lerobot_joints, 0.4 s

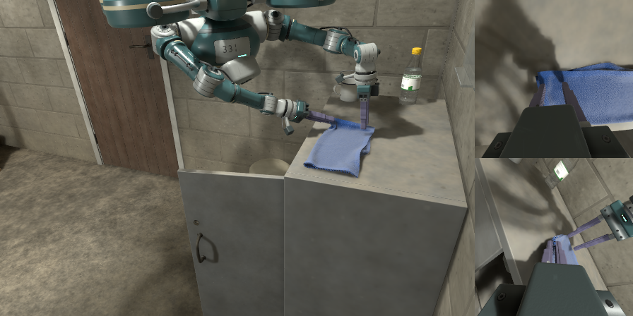R joints 65 -14 -118 68 -39 -18 72, 299 281 938, 26 90 -34, 71 5 70, 4. L joints 59 58 -57 81 69 -89 60, 385 359 942, 7 5 -100, 67 -74 1, 34. Torso joints 610. Camera 1237 -397 1435, -82 29 -49, 36 93 -7
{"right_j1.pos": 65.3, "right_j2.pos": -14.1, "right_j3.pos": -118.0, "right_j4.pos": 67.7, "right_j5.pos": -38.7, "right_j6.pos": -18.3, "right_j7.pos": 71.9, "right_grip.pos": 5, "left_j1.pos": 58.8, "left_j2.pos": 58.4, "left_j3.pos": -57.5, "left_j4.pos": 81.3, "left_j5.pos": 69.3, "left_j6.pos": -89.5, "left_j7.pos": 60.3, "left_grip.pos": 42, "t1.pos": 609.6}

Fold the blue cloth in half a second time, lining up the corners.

{"right_j1.pos": 65.3, "right_j2.pos": -14.1, "right_j3.pos": -118.0, "right_j4.pos": 67.7, "right_j5.pos": -38.7, "right_j6.pos": -18.2, "right_j7.pos": 71.8, "right_grip.pos": 0, "left_j1.pos": 57.0, "left_j2.pos": 57.0, "left_j3.pos": -58.2, "left_j4.pos": 78.4, "left_j5.pos": 68.6, "left_j6.pos": -87.5, "left_j7.pos": 59.3, "left_grip.pos": 42, "t1.pos": 609.6}
